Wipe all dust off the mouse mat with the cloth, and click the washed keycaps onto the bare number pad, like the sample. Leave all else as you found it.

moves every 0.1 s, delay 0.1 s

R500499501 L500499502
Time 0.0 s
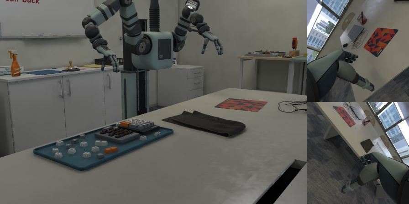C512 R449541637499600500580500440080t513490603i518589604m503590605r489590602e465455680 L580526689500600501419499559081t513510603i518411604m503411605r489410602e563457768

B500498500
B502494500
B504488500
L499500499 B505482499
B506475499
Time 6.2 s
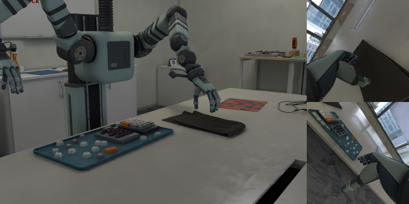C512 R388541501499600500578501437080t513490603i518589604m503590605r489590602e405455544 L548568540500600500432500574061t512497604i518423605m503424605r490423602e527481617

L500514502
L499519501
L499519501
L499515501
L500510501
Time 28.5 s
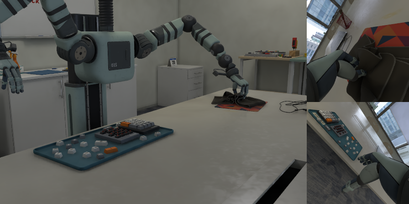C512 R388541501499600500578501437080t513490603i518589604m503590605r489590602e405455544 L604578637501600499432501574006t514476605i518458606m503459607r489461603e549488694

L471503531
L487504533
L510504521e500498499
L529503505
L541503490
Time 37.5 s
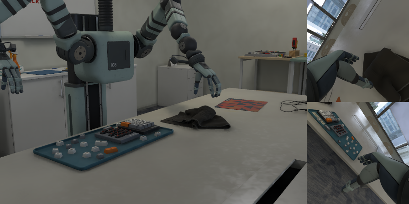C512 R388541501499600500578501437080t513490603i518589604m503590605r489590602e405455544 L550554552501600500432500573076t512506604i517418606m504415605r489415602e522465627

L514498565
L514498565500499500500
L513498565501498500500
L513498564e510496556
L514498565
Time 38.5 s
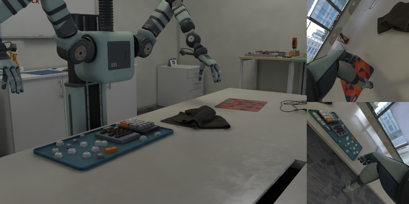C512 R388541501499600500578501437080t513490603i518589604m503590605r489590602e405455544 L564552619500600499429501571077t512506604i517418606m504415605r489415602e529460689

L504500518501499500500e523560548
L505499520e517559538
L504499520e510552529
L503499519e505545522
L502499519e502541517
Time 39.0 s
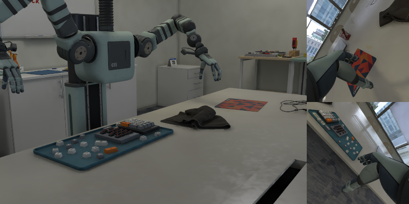C512 R388541501499600500578501437080t513490603i518589604m503590605r489590602e405455544 L566552630500600500429501570077t512506604i517418606m504415605r489415602e537488712

L503499518e500535513
L503500517e499531509
L503499516500499500500e498528507
L502499516
L502499516
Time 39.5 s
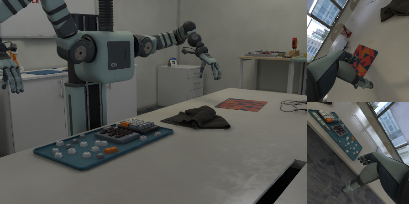C512 R388541501499600500578501437080t513490603i518589604m503590605r489590602e405455544 L568552639500600500429501570077t512506604i517418606m504415605r489415602e537507720

L502500515
L503500516e495516506
L503499516e492508508
Re500500499 L502500517e489500510
L502499516e490500510
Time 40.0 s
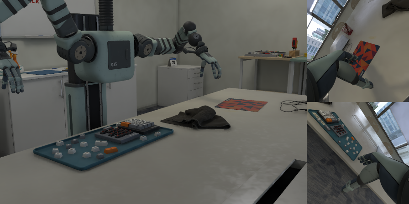C512 R388541501499600500578501437080t513490603i518589604m503590605r489590602e405455543 L570552647500600500428500570077t512506604i517418606m504415605r489415602e534518723

L502499513
L501498506500499500500
hold
hold
hold
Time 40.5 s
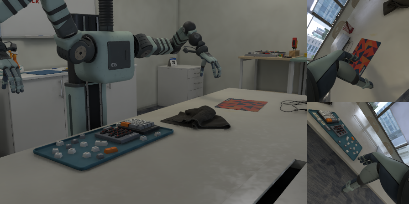C512 R388541501499600500578501437080t513490603i518589604m503590605r489590602e405455543 L571551652500600500428500569077t512506604i517418606m504415605r489415602e531518725

hold
hold
L499500500
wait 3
Rm500498500
Ri498500500m500483498r500489501
Ri496500500m500460486r500467495
Ri496500500m501452466r501448473
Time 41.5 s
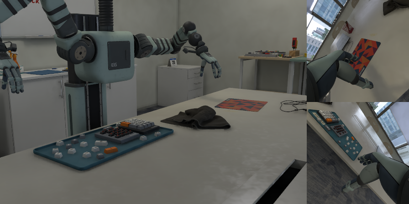C512 R388541501499600500578501437080t513490603i517589604m503585605r489588603e405455543 L571552651500600500428500569077t512506604i517418606m504415605r489415602e531518725

Ri497500500m502466461r502456458
Rm502486471r502478460
hold
hold
R510505492500505500500t500501500r500500497
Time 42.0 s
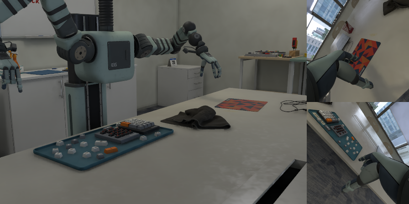C512 R388541501499600500578501437061t513489603i513589604m505537564r492534558e405455543 L571552651500600500428500569077t512506604i517418606m504415605r489415602e531518725

R522512482500511500500t500504501i500497501
R534517472500517500500t500507501i500493501e537508483
R541521465500521500500t500509501i500490501e548513479
R544524463500523500500t500511500i500489500e550514483
R544525463500523500500t500511500i500490500e547514489
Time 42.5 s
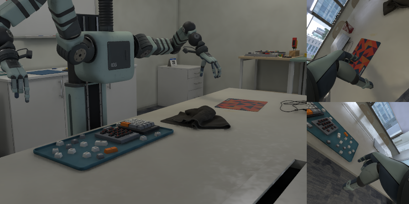C512 R402548490499600500562501421050t513496604i513582605m506537563r492534556e419458537 L571552651500600500428500569077t512506604i517418606m504415605r489415602e531518725

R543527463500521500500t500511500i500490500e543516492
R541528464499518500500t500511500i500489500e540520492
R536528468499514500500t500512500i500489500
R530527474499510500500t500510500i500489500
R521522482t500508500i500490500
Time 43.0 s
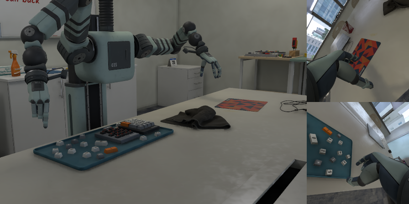C512 R424563471500600501531501405025t513513605i513565605m506537563r492534556e441468532 L571552651500600500428500569077t512506604i517418606m504415605r489415602e531519725

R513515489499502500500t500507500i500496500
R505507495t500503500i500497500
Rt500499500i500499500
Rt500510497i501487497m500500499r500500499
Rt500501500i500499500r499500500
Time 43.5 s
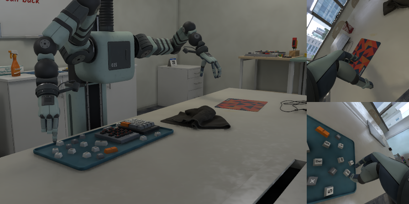C512 R431570465500600500526500404013t513521605i513557605m506537563r492534556e446474529 L571552651500600500428500569077t512506604i517418606m504415605r489415602e531519725

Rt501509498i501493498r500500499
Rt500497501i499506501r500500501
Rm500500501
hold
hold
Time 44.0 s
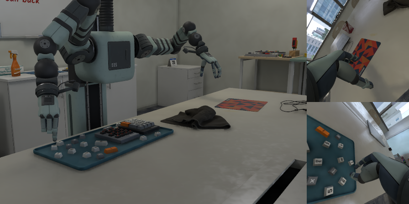C512 R431570465500600500527500404007t513525604i513553605m506537562r491534556e446474529 L571552651500600500428500569077t512506604i517418606m504415605r489415602e531519725

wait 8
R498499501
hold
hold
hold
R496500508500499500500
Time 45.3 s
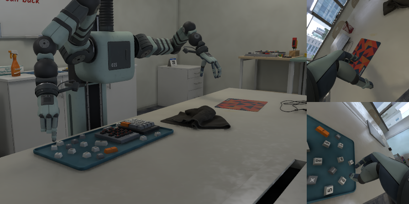C512 R431570465500600500527500404010t513523604i513555605m506537563r491534556e446474529 L571552651500600500428500569077t512506604i517418606m504415605r489415602e531519725

R492500515500498500500
R492501516500498499500
R494503512
R496503507501499500500
hold
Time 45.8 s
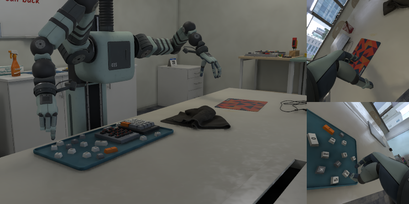C512 R428571471501600500529499404010t513523604i513555605m506537563r491534556e444472529 L571552651500600500428500569077t512506604i517418606m504415605r489415602e531519725

hold
hold
hold
R500508500
R500515499499499500500
R500517499
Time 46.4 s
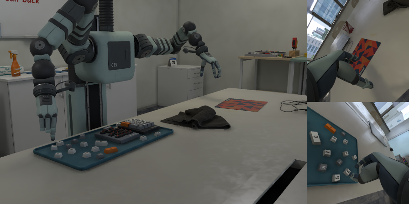C512 R428572471500600500529500404010t513523604i513555605m506537563r491534556e444473529 L571552651500600500428500569077t512506604i517418606m504415605r489415602e531519725

R500514500
R499510501
R499506501
hold
hold
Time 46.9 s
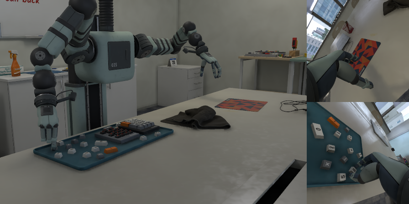C512 R428579471500600500530500405010t513523604i513555605m506537563r491534556e443478525 L571552651500600500428500569077t512506604i517418606m504415605r489415602e531519725

hold
hold
Ri500500501
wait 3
Rt500501500i500497500
Rt500505500i501494500
Ri501493499
Rt500504500i501492499
Rt499500500i500495499
